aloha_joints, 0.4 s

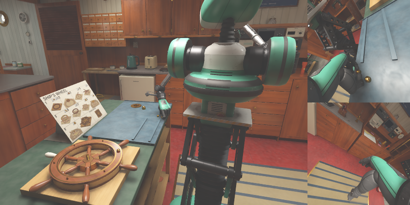R joints 92 0 -46 61 36 -101 40, 596 14 471, 0 0 -100, 100 0 0, 96, tips 15 -12 123, 21 106 124, 4 106 125, -13 107 122, -28 104 102. L joints 98 2 143 98 57 64 -33, 228 389 5, 0 0 -100, 75 66 0, 3, tips 18 -33 106, 18 -59 108, 7 -44 66, -9 -40 59, -21 -40 53. Torso joints 371. Base. Camera -876 -70 558, 85 40 -34, 42 -91 -2
[1.702, 0.033, 2.494, 1.707, 0.993, 1.119, -0.574, 0.03, 0.018, -0.033, 0.106, 0.018, -0.059, 0.108, 0.007, -0.044, 0.066, -0.009, -0.040, 0.059, -0.021, -0.040, 0.053, 1.599, -0.002, -0.809, 1.066, 0.634, -1.770, 0.704, 1.00, 0.015, -0.012, 0.123, 0.021, 0.106, 0.124, 0.004, 0.106, 0.125, -0.013, 0.107, 0.122, -0.028, 0.104, 0.102, 0.371, 0.000, 0.000, 0.000]

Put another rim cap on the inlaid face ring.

[1.798, 0.003, 2.450, 1.822, 0.964, 1.134, -0.617, 0.00, 0.018, -0.037, 0.103, 0.019, -0.054, 0.105, 0.007, -0.044, 0.063, -0.010, -0.041, 0.058, -0.021, -0.041, 0.052, 1.598, 0.000, -0.809, 1.069, 0.634, -1.772, 0.705, 1.00, 0.015, -0.012, 0.123, 0.021, 0.106, 0.124, 0.004, 0.106, 0.125, -0.013, 0.107, 0.122, -0.028, 0.104, 0.102, 0.371, 0.000, 0.000, 0.000]
